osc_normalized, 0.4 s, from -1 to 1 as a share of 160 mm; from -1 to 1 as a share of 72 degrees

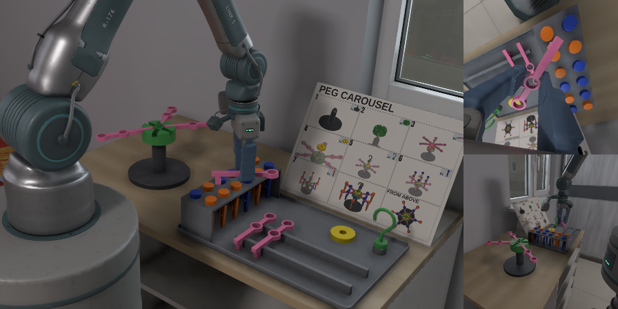R 447 -194 164, 0 -4 -100, 79 61 -2, 27. Base. Camera -744 -704 835, 82 37 -44, 43 -90 3

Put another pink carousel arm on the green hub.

[0.177, 0.628, 0.187, -0.024, 0.004, -0.514, 0.59, 0.000, 0.000, 0.000]
